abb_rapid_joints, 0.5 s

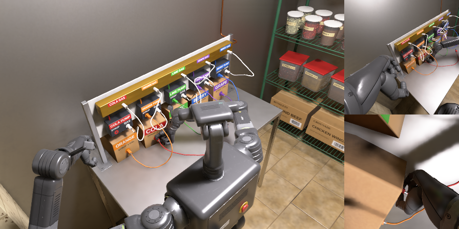R joints 73 48 -84 94 81 -56 156, 549 -145 46, 40 80 -44, -7 -46 -89, 6, tips 17 32 105, 18 62 109, 7 45 63, -11 43 56, -22 41 51. L joints 81 71 -20 117 112 -90 36, 322 253 434, 3 -42 -91, -89 40 -21, 18, tips 17 -24 106, 17 -70 108, 6 -44 74, -10 -40 66, -21 -39 60. Torso joints 309. Base. Camera -333 405 1103, 61 -47 -64, -65 -76 -6
T_ROB_R: MoveAbsJ [73.1,47.6,-84.2,93.6,80.9,-55.7,155.7], vmax, fine, tool0;
T_ROB_R: g_MoveTo 6.3;
T_ROB_R: Set_thumb [17.2,32.1,105.3];
T_ROB_R: Set_index [17.8,61.8,108.6];
T_ROB_R: Set_middle [6.6,45.0,62.7];
T_ROB_R: Set_ring [-10.6,43.2,55.8];
T_ROB_R: Set_little [-21.9,41.4,50.9];
T_ROB_L: MoveAbsJ [80.7,71.5,-19.6,117.4,112.3,-90.4,36.3], vmax, fine, tool0;
T_ROB_L: g_MoveTo 18.0;
T_ROB_L: Set_thumb [16.7,-23.8,106.2];
T_ROB_L: Set_index [16.9,-70.1,107.6];
T_ROB_L: Set_middle [6.2,-43.5,74.3];
T_ROB_L: Set_ring [-9.6,-40.1,65.6];
T_ROB_L: Set_little [-21.1,-38.9,59.7];
Set_torso [309.1];
Set_base [0.0,0.0,0.0];

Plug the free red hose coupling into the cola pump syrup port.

T_ROB_R: MoveAbsJ [74.1,54.3,-85.7,102.6,80.2,-55.3,159.0], vmax, fine, tool0;
T_ROB_R: g_MoveTo 18.8;
T_ROB_R: Set_thumb [17.1,24.0,106.1];
T_ROB_R: Set_index [17.3,71.4,107.6];
T_ROB_R: Set_middle [6.6,44.0,72.8];
T_ROB_R: Set_ring [-10.5,41.2,62.3];
T_ROB_R: Set_little [-21.0,39.4,57.4];
T_ROB_L: MoveAbsJ [89.1,55.7,-34.2,126.9,106.4,-93.7,69.6], vmax, fine, tool0;
T_ROB_L: g_MoveTo 18.1;
T_ROB_L: Set_thumb [16.8,-23.7,106.7];
T_ROB_L: Set_index [16.5,-70.4,107.7];
T_ROB_L: Set_middle [6.3,-43.5,74.4];
T_ROB_L: Set_ring [-9.7,-40.1,65.6];
T_ROB_L: Set_little [-20.9,-38.8,59.7];
Set_base [0.2,0.0,0.0];
